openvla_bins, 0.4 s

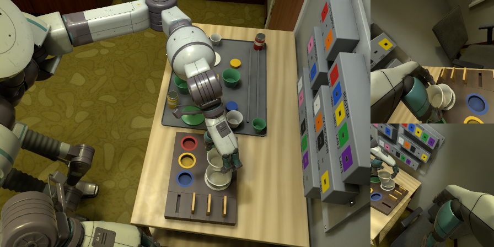R -131 277 702, 0 54 84, 99 10 -7, 119, tips 21 -14 152, 30 130 154, 6 130 155. L 107 109 1022, -1 54 84, -61 -67 42, 68, tips 22 -10 154, 34 -98 154, 9 -99 155. Base. Camera 1060, -1 -54 -84

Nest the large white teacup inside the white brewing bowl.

128 128 128 128 128 128 255 128 128 128 128 128 128 128 128 128 129 161 142 128 128 128 114 128 128 128 128 128 128 128 128 128 128 128 128
